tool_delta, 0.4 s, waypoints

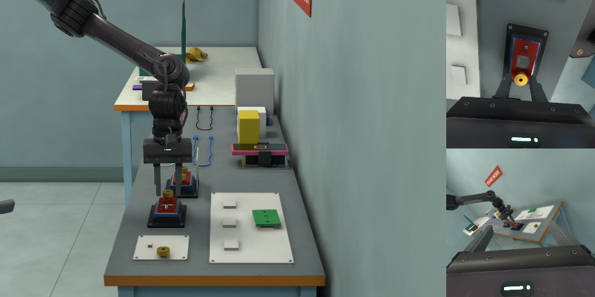R -376 402 1117, 72 7 69, 60 44 -67, 110. L -127 600 1617, 0 100 0, -100 0 -9, 34. Base. Camera 651, 0 29 96, 100 0 0

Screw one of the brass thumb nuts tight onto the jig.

R500500500500500500500 L501500500500500401500 B500500500
